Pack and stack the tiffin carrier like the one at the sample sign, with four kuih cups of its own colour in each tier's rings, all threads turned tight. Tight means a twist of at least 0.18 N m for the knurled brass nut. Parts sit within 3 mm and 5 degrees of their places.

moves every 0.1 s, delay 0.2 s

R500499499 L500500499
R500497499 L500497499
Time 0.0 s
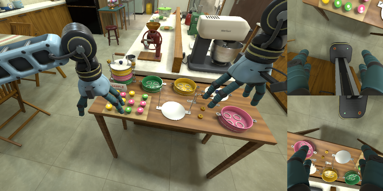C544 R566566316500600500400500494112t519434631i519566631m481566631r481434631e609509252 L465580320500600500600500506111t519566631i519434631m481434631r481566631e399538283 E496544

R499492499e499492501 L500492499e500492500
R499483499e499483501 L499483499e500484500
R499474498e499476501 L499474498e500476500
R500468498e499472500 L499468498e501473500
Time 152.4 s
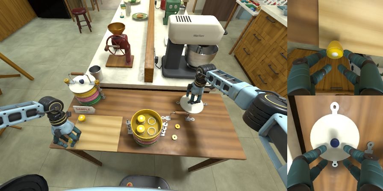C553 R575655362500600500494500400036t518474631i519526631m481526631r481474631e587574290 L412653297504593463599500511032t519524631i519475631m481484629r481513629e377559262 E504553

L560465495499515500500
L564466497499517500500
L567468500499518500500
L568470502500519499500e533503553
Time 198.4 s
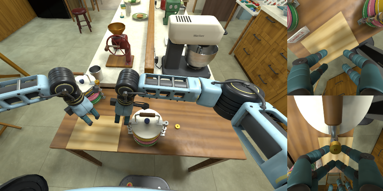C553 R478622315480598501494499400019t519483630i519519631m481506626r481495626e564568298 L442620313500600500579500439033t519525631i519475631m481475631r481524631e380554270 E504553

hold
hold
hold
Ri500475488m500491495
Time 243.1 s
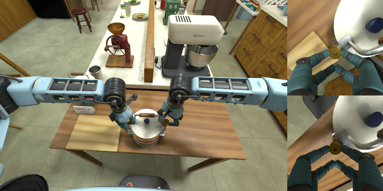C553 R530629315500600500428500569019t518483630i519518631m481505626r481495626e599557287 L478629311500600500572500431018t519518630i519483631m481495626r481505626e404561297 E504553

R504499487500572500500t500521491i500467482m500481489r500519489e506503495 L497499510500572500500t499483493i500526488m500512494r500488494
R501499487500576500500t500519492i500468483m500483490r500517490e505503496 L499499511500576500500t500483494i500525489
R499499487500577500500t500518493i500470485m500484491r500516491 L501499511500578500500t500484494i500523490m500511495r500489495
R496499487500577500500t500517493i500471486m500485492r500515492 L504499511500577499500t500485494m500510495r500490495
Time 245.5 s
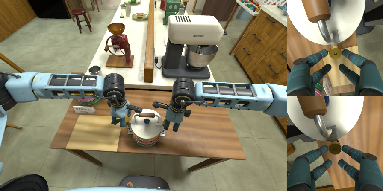C553 R531629311500600500518500598029t518478631i519522631m481516629r481484629e602560285 L477629315500600500482500402030t519523631i519477631m481482629r481517630e404558298 E504553

R494500510500424500500t500506500m500497501r500503501 L505500488500424500500
R494500507500439500500 L505499491500439500500t500495500
Rt500501499i500499500m500501500r500499500 Lt500497499i500504498m500504499r500496499
R500499500500493500500t500510496i500486495m500487495r500512495 L501500498500493500500t500489495i500518492m500516493r500484493
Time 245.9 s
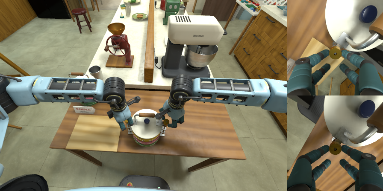C553 R531629314500600500445500584024t519481631i519520631m481518631r481482631e600557287 L478629312500600500555500416023t518520631i519480631m481481631r481519631e404561297 E504553

R503499497500519500500t500517492i500474488m500476488r500524488 L498500502500519500500t500480491i500528486m500526486r500473486
R504499494500541500500t500520491i500470485m500473486r500527486 L496500505500541500500t500479491i500529485m500525486r500475486
R505499491500558500500t500518492i500471486m500483491r500517491 L495499508500558500500t500479491i500530485m500517490r500483490
R504499489500569500500t500517494i500474489m500487494r500513494 L496499510500569500500i500529485m500516491r500484491
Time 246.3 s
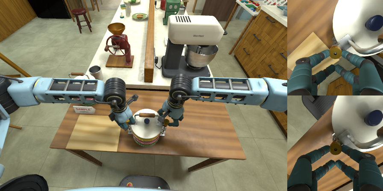C553 R530629315500600500432500573020t519483630i519519631m481506626r481494626e599557288 L478629311500600500568500427019t518518630i519483630m481494626r481505626e404561297 E504553

R503499488500575500500t500516494i500475490m500489495r500511495 L499499511500575499500t501481492i500529486m500515492
R500499487500577500500t500515494i500476490m500490495r500510495e503504497 L501499511500578499500i500528486r500485492
R498499487500577500500t500514495i500479491m500492496r500508496 L504499511500579500500i500528487e507491506
R496499488500575500500t500512495i500481492m500494497r500506497 L506499509500576500500t500482493i500527487m500514493r500486493e509491507
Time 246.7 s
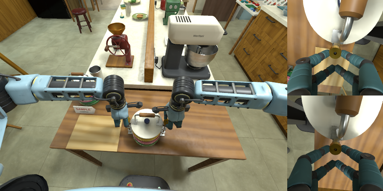C553 R531629312500600500502500600019t518483631i519519631m481506627r481494627e602559286 L477629315500600500499500400019t518518630i519483630m481494626r481505626e404560297 E504553

R494499490500571500500t500511496i500483493m500496498r500504498 L508499508500572500500t500483493i500527488m500513493r500487493
R495499492500556500500t500506498i500491497m500498499r500502499 L507499505500556500500t500491497i500514495m500507497r500493497
Rt500501500i500501500m500499500r500501500 Lt500501500i500501500m500500499r500500499
R500499498501507500500t500498500i500502500m500502500r500498500 L501499499500507500500t500502500i500498500m500498500r500502500
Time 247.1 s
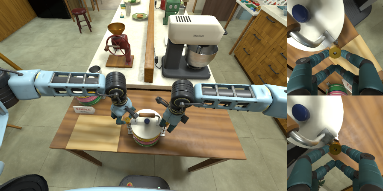C553 R530629308500600500575500566020t518483631i519519631m481506627r481494627e602560285 L478629318500600500425500434019t519517630i519482631m481494626r481505627e406557299 E504553

R503499500500485500500t500497500i500504500m500504500r500496500 L498499497500485500500t500504500i500496500m500496500r500504500
R505500503500464500500t500495500i500505500m500509501r500491501 L496499494500465500500
R506500506500446500500t500495500i500504500m500511503r500489503 L495499492501447500500
R506500508500433500500t500498500i500501500m500511503r500489503 L495500490501433500500m500493502r500508502
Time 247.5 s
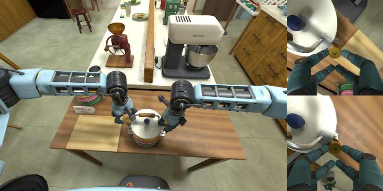C553 R530629308500600500580500560026t518479631i519522631m481509627r481491627e601561285 L479629318500600500420500439026t519521630i519479631m481491627r481508627e407557300 E504553

R504499510500427500500i500499500m500508502r500492502 L496500488500426500500m500490503r500510503
R502499511500424500500m500505501r500495501 L497500487500424500500m500490503r500511503e495505496
R500499511500423500500m500503501r500497501 L500500487500423500500m500492502e498505498
R497500510500423500500t500505500i500495500m500497501r500503501 L503499488500423500500t500497501i500505500m500501502r500499502e499505499
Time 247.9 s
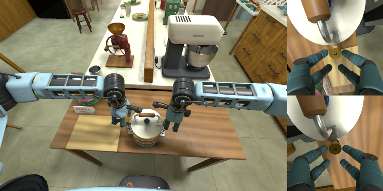C553 R531629311500600500519500598031t518476631i519524631m481520630r481480630e602559285 L477629315500600500482500402028t519522630i519477631m481484629r481516629e405558298 E504553

R494500509500424500500r500503501 L505499488500424500500m500502501r500498501
R495499507500439500500t500505500i500495500m500495500r500504500 L505499491500439500500t500496501m500503501r500497501
R497499504500463500500t500501500i500499500m500499500r500501500 Lt500495498i500507498m500506498r500493498
R500499500500493500500t500510496i500484494m500485494r500515494 L501500498500493500500t500484493i500523490m500523490r500477489
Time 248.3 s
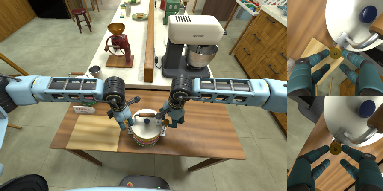C553 R530629315500600500437500578024t518481631i519521631m481519631r481481631e600557287 L478629312500600500563500422023t519520631i519481631m481482631r481518631e404560297 E504553

R502500497500519500500t500519491i500469485m500471485r500529485 L498500501500519500500t500475487i500535479m500534479r500466479
R504500493500541500500t500523489i500464480m500468481r500532481 L496500504500541500500t500477489i500533481m500527483r500473483
R505499490501558500500t500520490i500467482m500480488r500519488e506503495 L495499507500558500500t500478490i500532482m500520488r500481488
R504499488501569500500t500520491i500468483m500483490r500517490e506503495 L496499510500569500500t500479491i500531484m500518490r500482490
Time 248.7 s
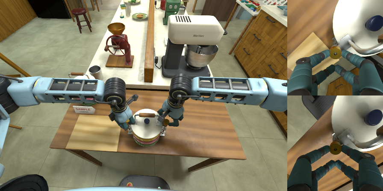C553 R530629315500600500432500573019t518483630i519518631m481505626r481494626e599557287 L478629311500600500568500427018t519518630i519483630m481495626r481505626e404561297 E504553

R502499487500574500500t500518492i500470485m500484491r500516492e505502496 L498499511500574500500t500480492i500530485m500517491r500483491
R500499487500577500500t500518493i500471486m500485492r500515492e503504497 L500499511500577500500i500529485m500516491r500484491
R497499487500578500500t500517493m500486492e502506498 L503499511500577499500t500481492i500528486m500515491r500485491
R495499488500575500500t501517494i500472487m500486493r500514493 L505499510500575499500t499482493i500527487m500514492r500486492
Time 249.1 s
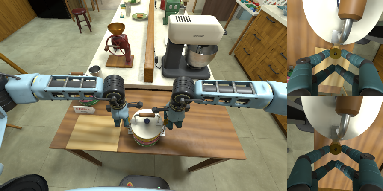C553 R531629311500600500501500600019t518483630i519518631m481505626r481495626e601558286 L477629315499600500498500400018t519518630i519483630m481495627r481505626e404559298 E504553

R494499490500571500500t501516494i500474488m500487494r500512494 L506499508500571500500t499483493i500525488m500513493r500487493
R495499492500556500500t500515494i500475488m500488494r500511494 L506499505500556500500t500484494i500524489m500512494r500488494
R496499495500535500500t500515495i500477490m500490495r500510495 L504499502500535500500m500511494r500489494
Rt500514495i500479491m500491495r500509496 Lt500485495i500524490r500489495
